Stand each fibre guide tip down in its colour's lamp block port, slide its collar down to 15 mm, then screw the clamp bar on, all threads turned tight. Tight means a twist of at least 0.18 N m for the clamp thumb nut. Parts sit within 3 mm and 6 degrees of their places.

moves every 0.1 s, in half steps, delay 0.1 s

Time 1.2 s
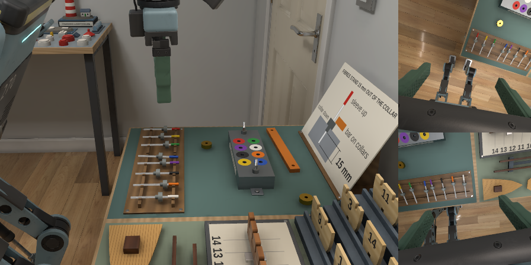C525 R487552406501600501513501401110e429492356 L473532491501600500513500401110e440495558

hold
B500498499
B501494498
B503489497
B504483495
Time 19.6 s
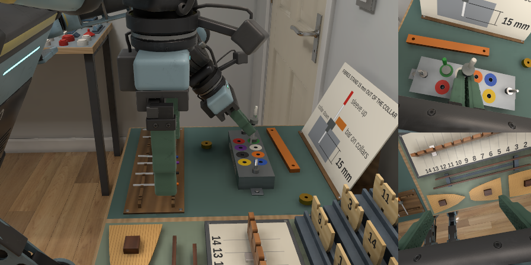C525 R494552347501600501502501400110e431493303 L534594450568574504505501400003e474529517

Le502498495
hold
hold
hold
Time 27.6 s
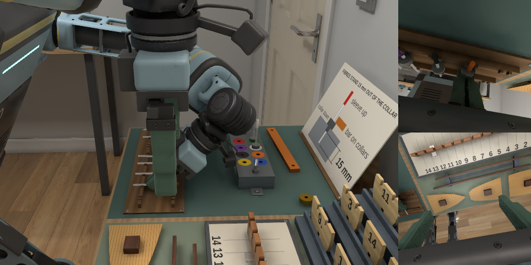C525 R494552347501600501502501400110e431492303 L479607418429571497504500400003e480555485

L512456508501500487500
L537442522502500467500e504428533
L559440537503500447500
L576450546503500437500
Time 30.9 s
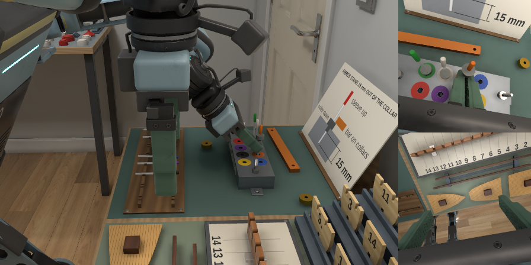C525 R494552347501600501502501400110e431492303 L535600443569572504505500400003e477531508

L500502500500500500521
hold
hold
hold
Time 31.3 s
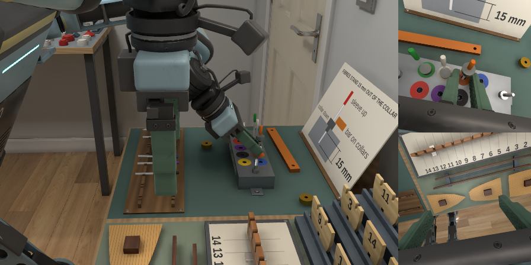C525 R494552347501600501502501400110e431492303 L535600443569572504505500400024e477532508

hold
L500484500e498482501
L498462501500500500503
L502446499
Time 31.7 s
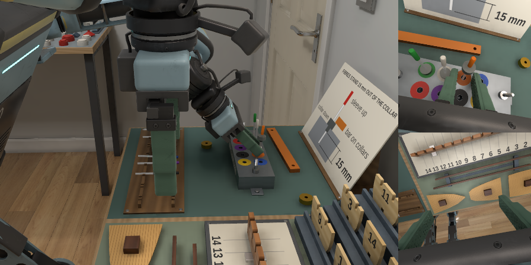C525 R494552347501600501502501400110e431493303 L535598443569572504505500400024e477529508

L510442498
L513462499
L506486500
hold
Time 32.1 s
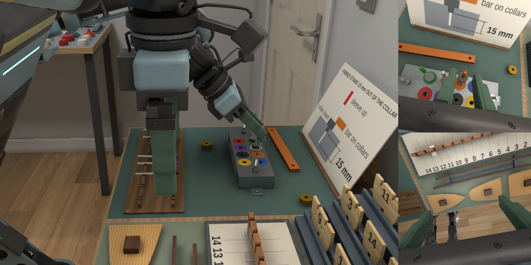C525 R494552347501600501502501400110e431492303 L537589442569573504505500400027e476525509

L500498500500500500483
hold
hold
hold
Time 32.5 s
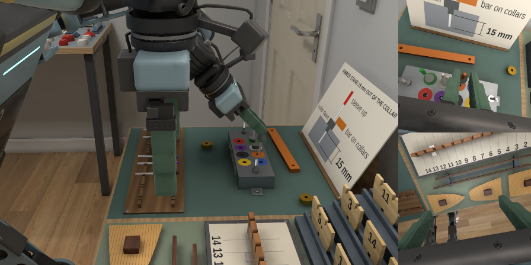C525 R494552347501600501502501400110e431492303 L537588442569573504505500400010e476525509

L500502500
L500520500
L500544500e507522495
L501552502e508524493
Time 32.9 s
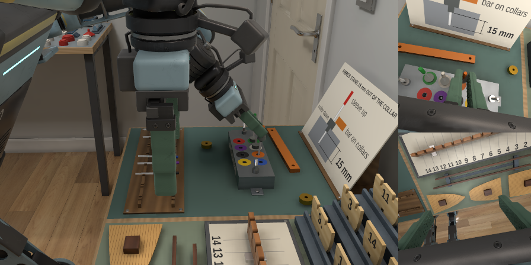C525 R494552347501600501502501400110e431492303 L537594443569573504505501400010e476527509

L500544500e505518492
L498534501e504516494
L500516500e502510499
L498508501
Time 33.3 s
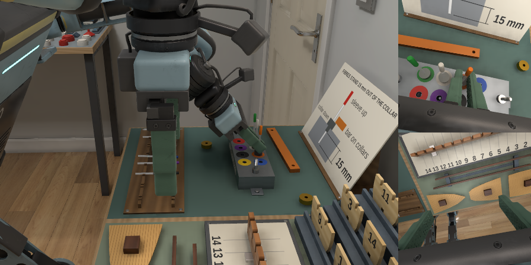C525 R494552347501600501502501400110e431492303 L537599443569572504505501400010e477530507

hold
hold
L477492501501502514507
L451478500503502531500
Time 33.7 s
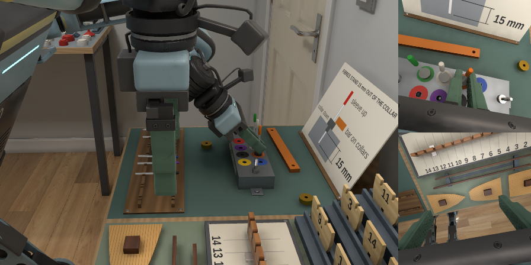C525 R494552347501600501502501400110e431492303 L535599443566575504505501400013e477530508

L430468502504500543500
L417472502504502554500
L416480505502502561500e493482509
L420488505500502562508e497492503
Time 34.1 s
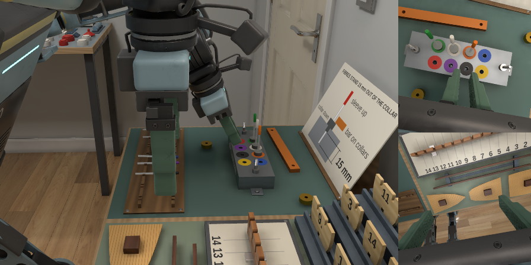C525 R494552347501600501502501400110e431492303 L519594443535594506503505400017e475524510

L422492504500502562500e502506499
L424496504500502562500e505516496
L425502506500502562500e508528493
L428504507500502562500e510536492
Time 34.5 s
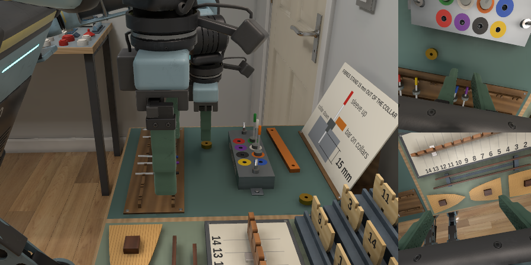C525 R494552347501600501502501400110e431492303 L502593444491599506499506400025e476527510

L432506507498502561500e511540489
L436510506498502561500e509546490
L442514505499502558500e509550486
L448518505497502553500e508550486
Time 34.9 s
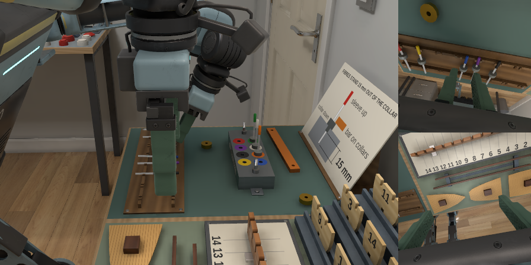C525 R494552347501600501502501400110e431492303 L487596446444583505495503400025e478536508

L461522504498502544500
L477516502499500530500
L487512501500500517500
hold
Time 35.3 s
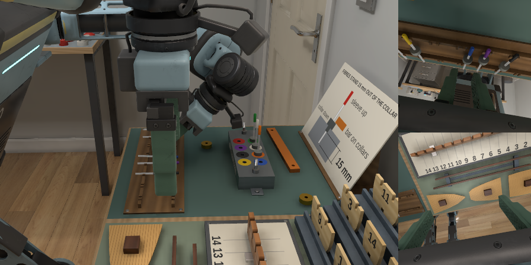C525 R494552347501600501502501400110e431492303 L482599446429571504494500400025e479545506

hold
hold
L485516499500500500492
L470530501
L467534502
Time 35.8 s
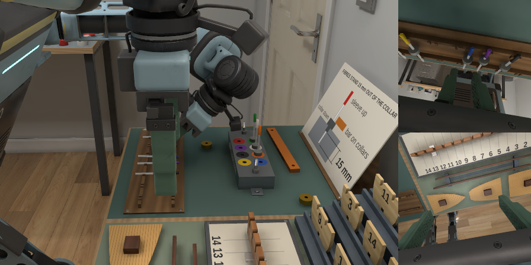C525 R494552347501600501502501400110e431492303 L480601446429571504494500400016e478546507

L473528502
L481520501
L489510500
hold
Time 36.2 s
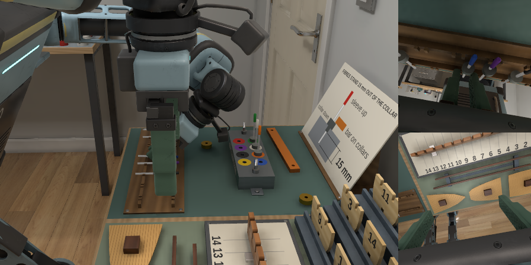C525 R494552347501600501502501400110e431492303 L475606446429571504494500400017e478549509

hold
L500500500499500498484
hold
hold
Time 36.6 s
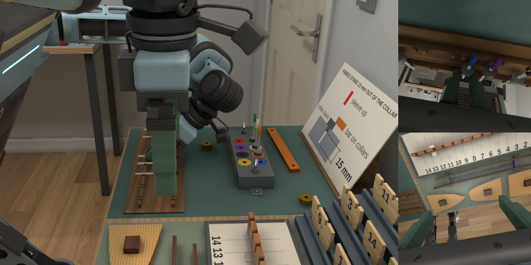C525 R494552347501600501502501400110e431492303 L475606446430571504494500400004e478549509

hold
hold
hold
L506478498501500497500
L516456496500498489500e501460502
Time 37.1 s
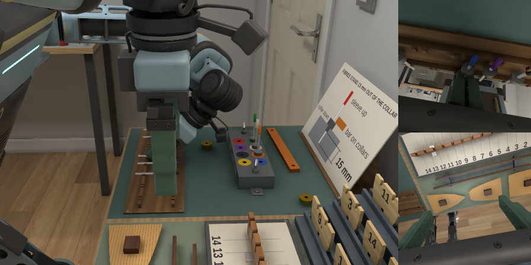C525 R494552347501600501502501400110e431492303 L475605446430572504494501400003e478548509

L540444487502498467500
L564446482505498447500
L580458475503498437500
L587474475503498435500
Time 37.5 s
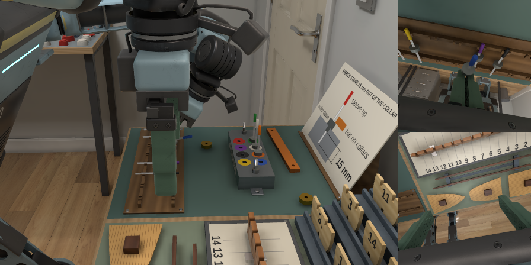C525 R494552347501600501502501400110e431492303 L487594443458591505497504400003e477533508

L589486476502498433500e494444485
L593492479500496434500
L592496482500496434500
L590498482500498434500
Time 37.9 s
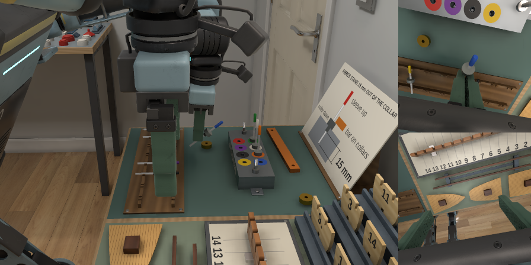C525 R494552347501600501502501400110e431492303 L507592438506600506502506400003e476524505

L589504485498498434500
L587506488497498432500e498486490
L582508490496498435500e501494487
L574510493497500441500e506510483
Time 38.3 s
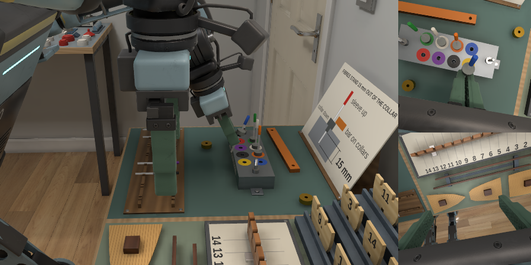C525 R494552347501600501502501400110e431492303 L526592435552585505505502400003e476521502

L557518497499500460500e508520486
L540524499499500477500e507522491
L522516500500500489500
L507506502
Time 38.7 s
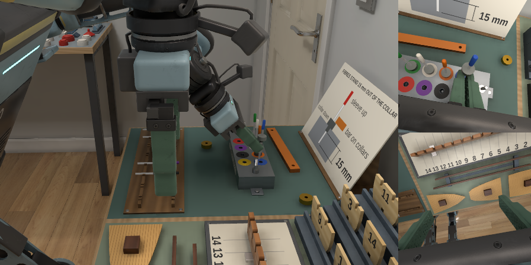C525 R494552347501600501502501400110e431492303 L535595434569573504505501400003e478525499

hold
hold
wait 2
L501502502
L501504502
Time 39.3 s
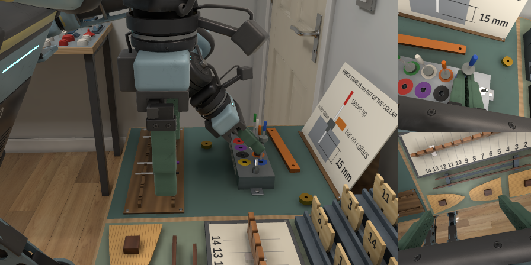C525 R494552347501600501502501400110e431492303 L535596435569573504505501400003e478525500

L503508501
L500510500
L500512500
L500512500
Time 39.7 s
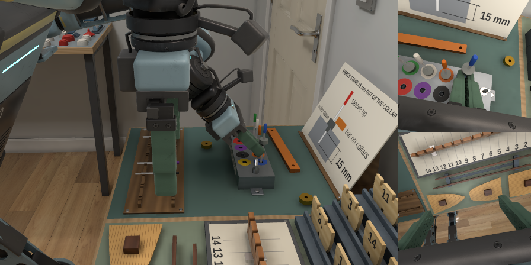C525 R494552347501600501502501400110e431492303 L535598435569573504505501400003e478527499

L500512500
L500512500
L500512500
L500512500
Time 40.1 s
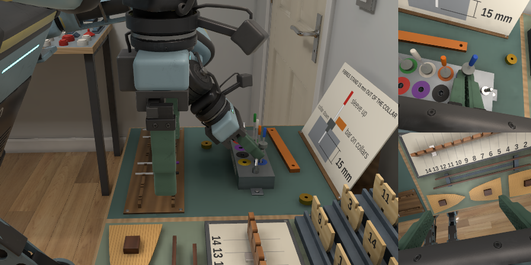C525 R494552347501600501502501400110e431492303 L535600435569573504505501400003e478528499

hold
hold
hold
L500500500500500500521
hold
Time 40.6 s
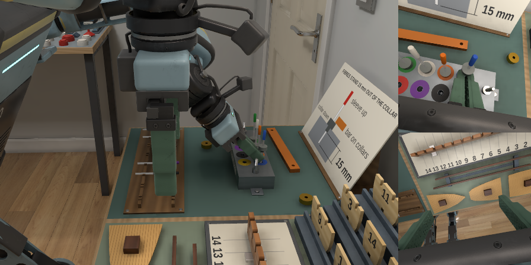C525 R494552347501600501502501400110e431492303 L535601435569573504505501400004e478529499

hold
hold
L500492500
L498476501
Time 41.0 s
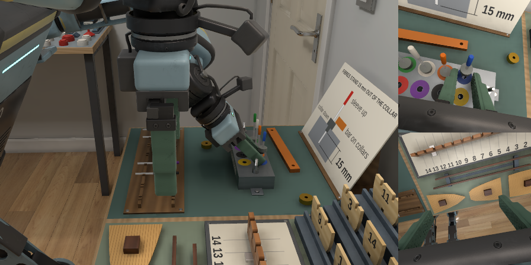C525 R494552347501600501502501400110e431492303 L535601435569573504505501400024e478529499

L503460501500500500503e493472505
L511456500e493468503
L515462501
L511478500
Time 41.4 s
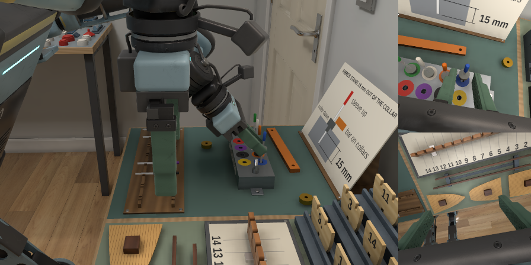C525 R494552347501600501502501400110e431492303 L536593435569573504505501400027e477523500

hold
hold
L500500500499500498483
hold
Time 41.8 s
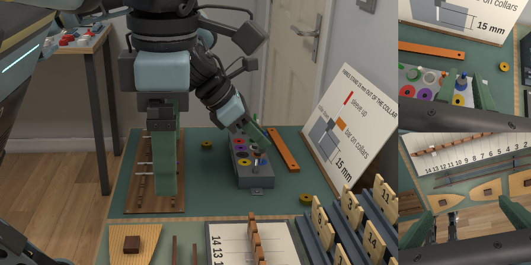C525 R494552347501600501502501400110e431492303 L537591435569573504505501400027e477523500

hold
hold
L500508500
L500526500
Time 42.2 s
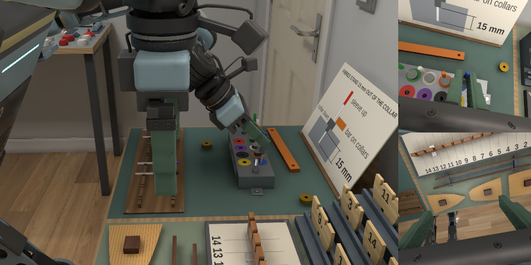C525 R494552347501600501502501400110e431492303 L537591435569572504505500400010e477523500

L500538500
L500534500
L500524500
L500516500
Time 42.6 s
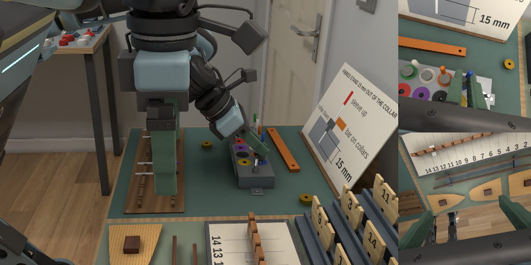C525 R494552347501600501502501400110e431492303 L537599435569572504505501400010e478528499

L500510500
L500506500
hold
hold
Re498500501 L477488502501500513506e494478507
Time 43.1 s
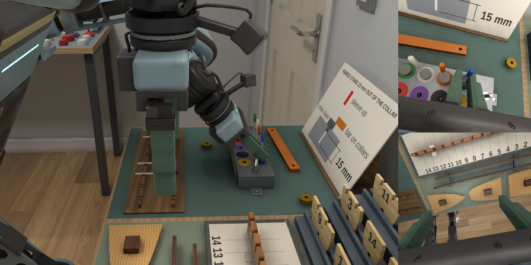C525 R494552347501600501502501400110e431492303 L537599435569572504505500400010e478529499

L450472511499500526500e488462524
L427458528498500539500e480456548
L413460547497500553500e475462563
L409470563497500559500
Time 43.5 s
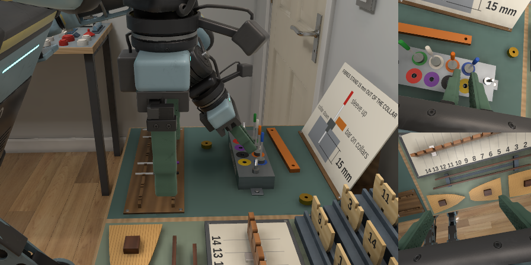C525 R494552347501600501502501400110e431492303 L526593439552585503505501400016e475520508

L412480571497500563509
L418490575497500563500
L422498575497500563500
L425504578497500563500
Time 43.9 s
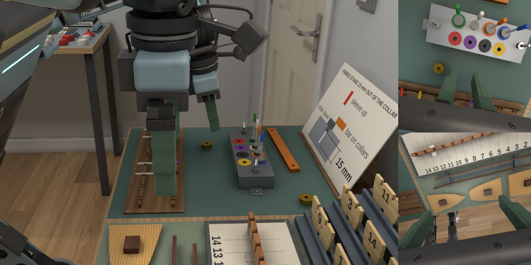C525 R494552347501600501502501400110e431492303 L507590454510599501505500400025e470522523

L428508579497500565500e480526548
L432512578497500565500
L436516574497500563500
L442522567498500561500
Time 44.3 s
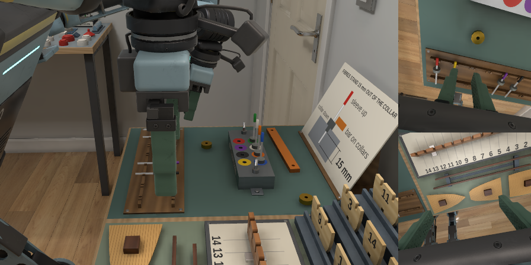C525 R494552347501600501502501400110e431492303 L492592470464593498505500400025e466529532

L449526556498500556500
L461528539498500546500
L476524520497500531500
L488516509500500517500
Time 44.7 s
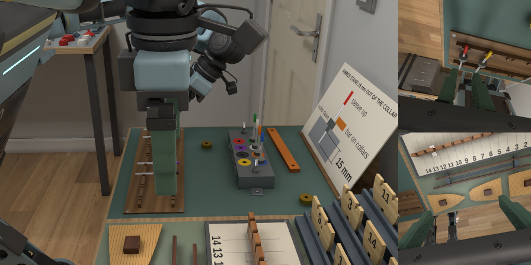C525 R494552347501600501502501400110e431492303 L483598481433574496505500400025e466539534

hold
hold
hold
L484516498500502500491e497498503
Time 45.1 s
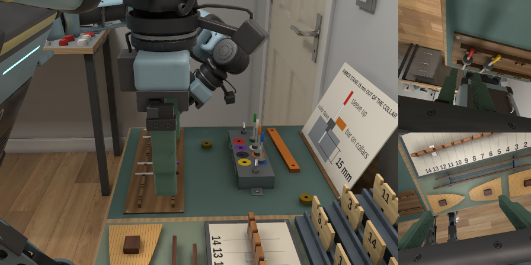C525 R494552347501600501502501400110e431492303 L482599481429571497505500400025e467539533

L469530497
L465534499
L472528500
L482518498
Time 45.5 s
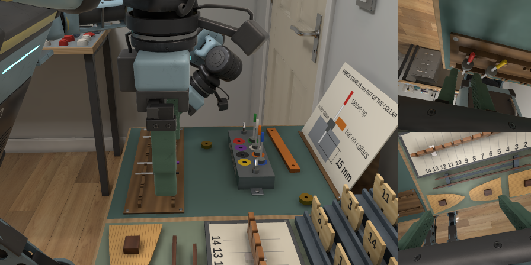C525 R494552347501600501502501400110e431492303 L476605481429570497504500400025e465541535

L489510500
L496504500
hold
hold
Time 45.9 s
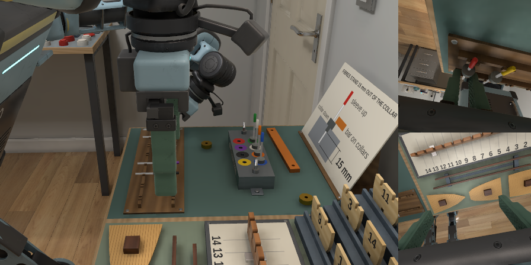C525 R494552347501600501502501400110e431492303 L474607481429570497504500400016e465542536

L500500500499500498485
hold
L500500500500500500500
hold
hold
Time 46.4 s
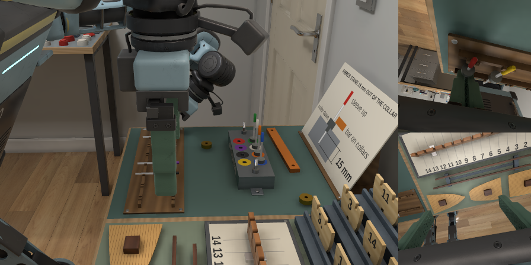C525 R494552347501600501502501400110e431492303 L474607481429571497504500400003e465542536

hold
L503478497500500496500
L512456491500500489500
L532442477502500467500
L552444463503500447500e495434498
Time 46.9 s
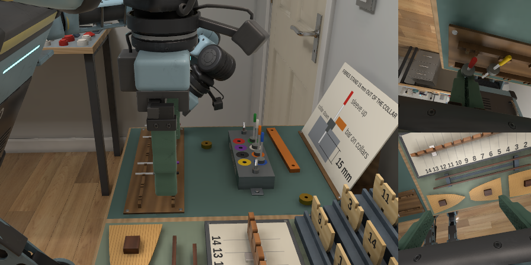C525 R494552347501600501502501400110e431492303 L476601479434575497504500400003e464537537

L564454456503500437500
L570472454503500435500
L575484456503500435500
L577490460503500435500
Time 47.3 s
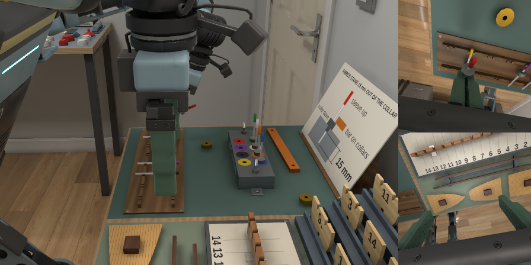C525 R494552347501600501502501400110e431492303 L492592469481598500504501400003e464526534

L575494462502500433500e504470481
L577498466504500432500e505476481
L579502471504500432500e508482477
L577504477503500435500e512494476
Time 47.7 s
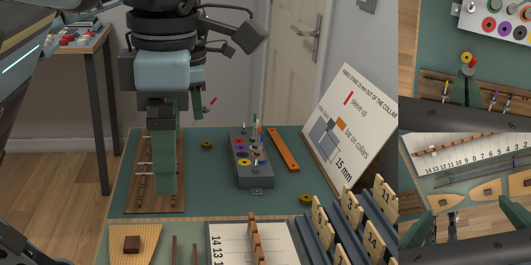C525 R494552347501600501502501400110e431492303 L507591462524597502505501400003e465521529

L574504482501500437500
L568510487501500442500
L555518492501500459500
L540522497501500476500
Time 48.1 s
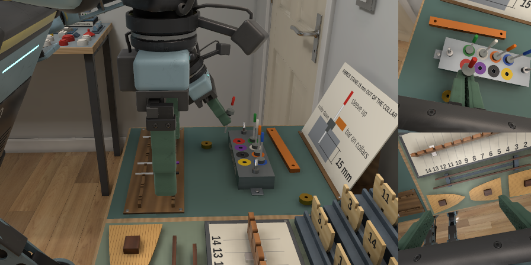C525 R494552347501600501502501400110e431492303 L522592458563578503505500400003e469524525

L522518502502500489500
hold
hold
hold
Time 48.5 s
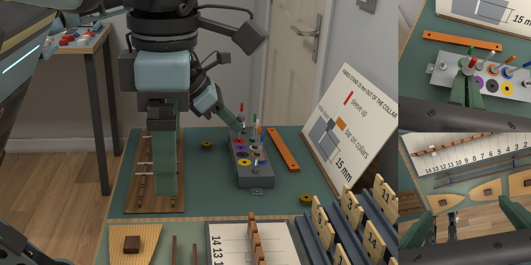C525 R494552347501600501502501400110e431492303 L526595458569572503505500400003e470526525

hold
hold
L501500502
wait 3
L500502500
L500506500
L500510500
